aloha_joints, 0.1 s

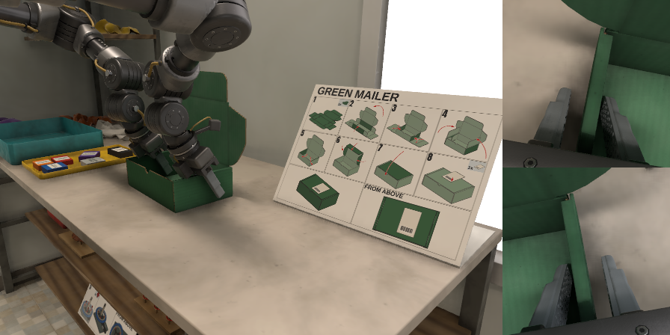R joints 83 8 -120 95 -64 -38 -2, 558 -116 30, 49 -10 -87, -3 -100 9, 32. L joints 82 13 -118 95 -60 -40 -14, 572 129 30, 50 6 -86, -6 -99 -10, 32. Torso joints 800. Base. Camera 22 -817 354, 65 70 -29, 73 -69 0
[1.439, 0.227, -2.058, 1.656, -1.043, -0.696, -0.248, 0.29, 1.455, 0.148, -2.092, 1.659, -1.123, -0.672, -0.031, 0.29, 0.800, 0.000, 0.000, 0.000]

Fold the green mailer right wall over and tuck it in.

[1.435, 0.277, -2.052, 1.707, -0.961, -0.750, -0.262, 0.32, 1.454, 0.191, -2.089, 1.708, -1.058, -0.740, -0.031, 0.32, 0.801, 0.000, 0.000, 0.000]
